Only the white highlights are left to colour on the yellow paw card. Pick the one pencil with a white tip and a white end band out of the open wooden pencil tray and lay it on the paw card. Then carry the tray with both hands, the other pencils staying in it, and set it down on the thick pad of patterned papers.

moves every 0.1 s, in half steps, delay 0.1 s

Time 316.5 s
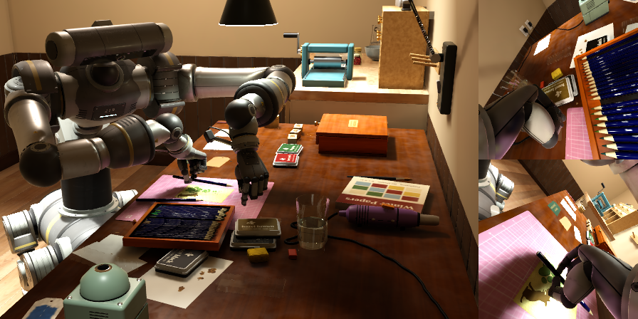C517 R468630604515599497532498595000t515530590i516546591m505538554r492535549l482535544e395594535 L502622550492599507465491593000t518463568i514460605m505463562r492466556l481468550e527570643

Lt496541532i499457499l501500500
Lt496544517i500467496
Lt498529504i501482496
Lt499513499
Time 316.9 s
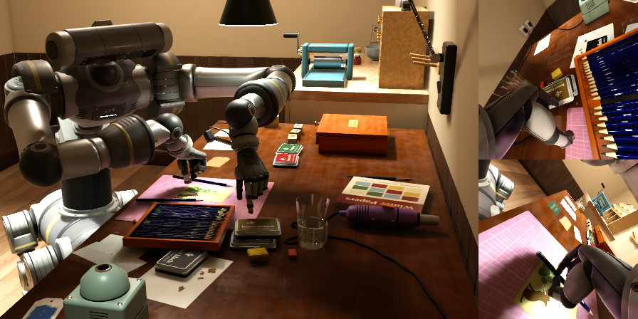C517 R468630604515599497532498595000t515530590i516546591m505538554r492535549l482535544e395594535 L502622550492599507465491593044t514497605i512418606m505463562r492466556l482468550e527570643

Lt500505499
hold
hold
R500506500500502500500 Lt500499500i500505501
R500514500 L500500500500498500500t500495501i500509499
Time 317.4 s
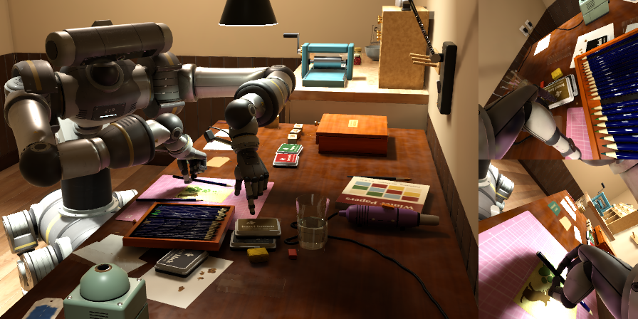C517 R468630604515599497533498595000t515530590i516546591m505538554r492535549l482535544e395594535 L502622550492599507465491593061t513511603i513411604m505463562r492466556l482468550e527570643

R500522500500502498500 L500502500t500492501i500511495
R500528500 Lt500491497i500510490
R498526500 Lt500490492i500509488
R500518500 Lt500490488i500509492
